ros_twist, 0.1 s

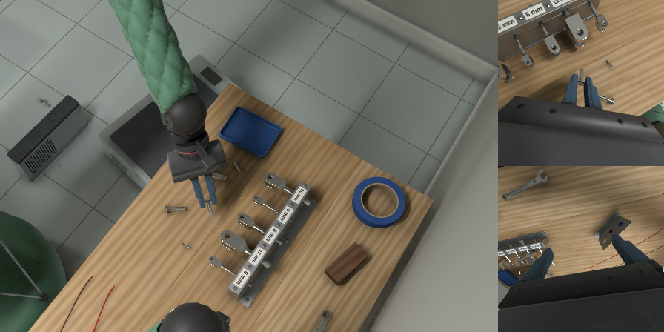R 825 142 220, 0 0 -100, 0 -100 0, 110. L 630 429 67, 45 -32 -83, -64 -77 -5, 13. Camera 956 47 1268, -22 37 -90, 83 55 2

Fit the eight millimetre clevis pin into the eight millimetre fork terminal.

right_twist: {linear: {x: -0.001, y: 0.006, z: 0.002}, angular: {x: 0.00, y: 0.00, z: 0.00}}
right_gripper: {position: 0.110}
left_twist: {linear: {x: 0.074, y: -0.013, z: 0.095}, angular: {x: 0.71, y: 0.76, z: -0.20}}
left_gripper: {position: 0.009}
